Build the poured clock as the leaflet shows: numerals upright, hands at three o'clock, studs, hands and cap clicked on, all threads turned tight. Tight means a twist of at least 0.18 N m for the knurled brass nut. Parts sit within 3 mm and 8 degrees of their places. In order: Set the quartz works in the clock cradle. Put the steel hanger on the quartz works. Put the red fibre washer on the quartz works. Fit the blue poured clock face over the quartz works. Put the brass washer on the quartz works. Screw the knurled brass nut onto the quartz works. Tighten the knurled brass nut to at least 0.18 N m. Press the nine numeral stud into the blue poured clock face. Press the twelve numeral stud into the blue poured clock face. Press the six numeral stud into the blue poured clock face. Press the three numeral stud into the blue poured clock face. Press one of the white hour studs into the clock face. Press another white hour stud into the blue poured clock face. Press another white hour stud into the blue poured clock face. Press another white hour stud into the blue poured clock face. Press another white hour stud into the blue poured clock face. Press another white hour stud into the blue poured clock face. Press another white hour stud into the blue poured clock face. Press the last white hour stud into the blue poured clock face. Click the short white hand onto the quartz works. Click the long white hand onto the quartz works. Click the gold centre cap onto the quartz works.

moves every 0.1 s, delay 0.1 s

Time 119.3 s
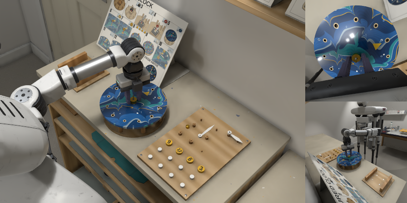C546 R485740485499600500578501562032e411696437

R500500500500445500500
R500500500500446500500
R500500500500446500500
R500500500500446500500
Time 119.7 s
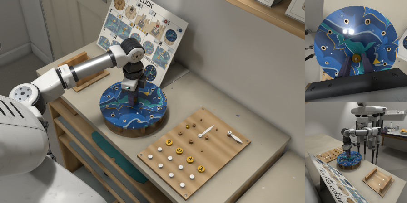C546 R485740485499600500510500600032e411693436

R500500500500446500500
R500500501501445500500e499498499
R500499501501445500500
R500500500500446499500
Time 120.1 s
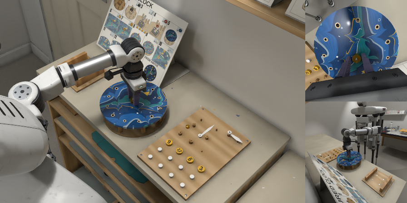C546 R485740485499600500434499576032e411692436

R500500500500446499500
R499500500500446500500
R500500500500446500500
R500500500500445500500
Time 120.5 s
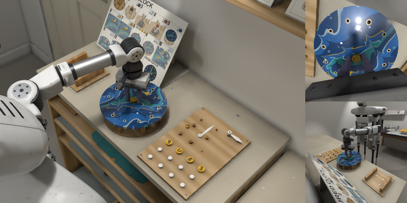C546 R485740485499600500400499496032e411689436

R500500500500445500500
R500500500500446500500
R500500500500446500500
R499500500500446500500
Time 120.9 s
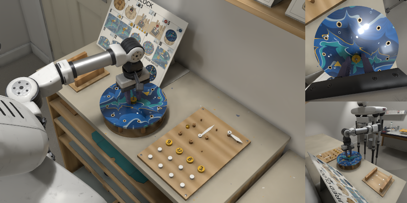C546 R485740485499600500427499432032e411685435

R500499500500446500500
R500500499500446500500
R500500500500449500500e501493498
R500500500500468500500
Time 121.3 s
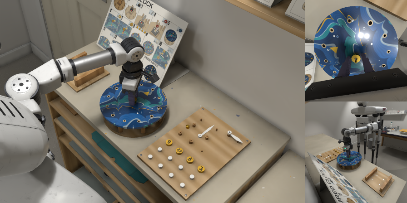C546 R485740485499600500498500400032e411681434

R500500500500488500500
hold
R500500500500500500482
hold
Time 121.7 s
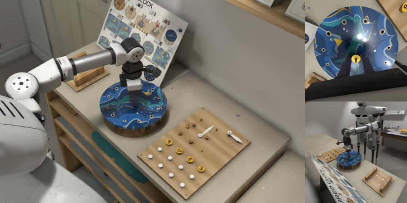C546 R485740485499600500517500402032e412680434

hold
hold
hold
hold
R500500500500504500500
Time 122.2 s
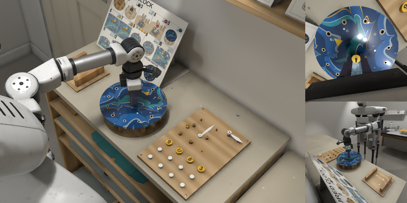C546 R485740485499600500517500402025e412680434

R500500500500523500500
R500500500500543500500
R500500500500553500500
R500500500500554500500
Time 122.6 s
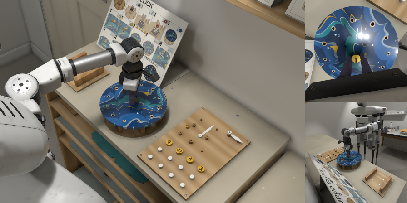C546 R485740485499600500465500406025e411683434

R500500500500555500500
R500500500500555500500
R500500499500555500500
R500500499500555500500
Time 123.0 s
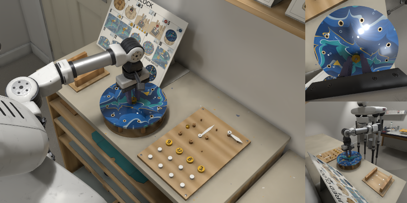C546 R485740485499600500408499461025e411686435

R500500500500555500500e499511502
R500500500500555500500
R500500500500555501500
R500500500500555500500
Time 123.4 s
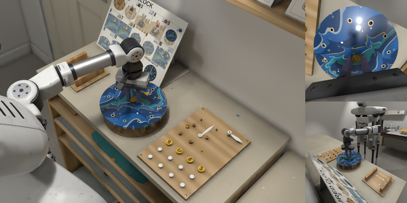C546 R485740485499600500408499540025e411690436

R500500500500555500500
R500500500500554500500
R500500500500554501500
R500500500500555500500
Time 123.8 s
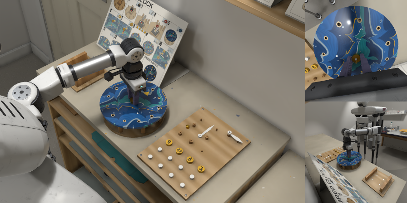C546 R485740485499600500475500597025e411693436

R500500500499555500500
R500500500500555500500
R500500499500555500500
R500500499500555500500
